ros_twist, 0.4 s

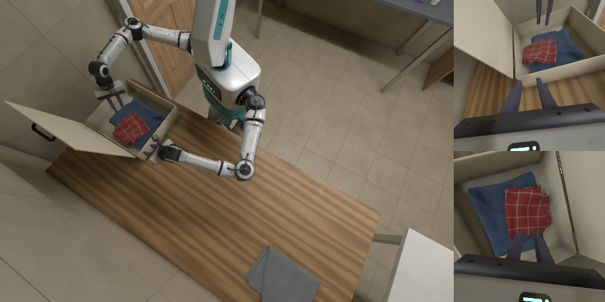R 577 -259 150, 21 10 -97, 97 -12 20, 27. L 568 44 151, 34 -67 -66, -93 -32 -15, 39. Base. Camera 462 571 1119, -19 -27 -94, -79 62 -1

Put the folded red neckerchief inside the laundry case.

right_twist: {linear: {x: 0.059, y: 0.074, z: -0.007}, angular: {x: 0.19, y: 0.06, z: -0.66}}
right_gripper: {position: 0.033}
left_twist: {linear: {x: -0.003, y: 0.019, z: 0.005}, angular: {x: -0.08, y: 0.00, z: -0.01}}
left_gripper: {position: 0.039}
cmd_vel: {linear: {x: 0.000, y: 0.000}, angular: {z: 0.000}}
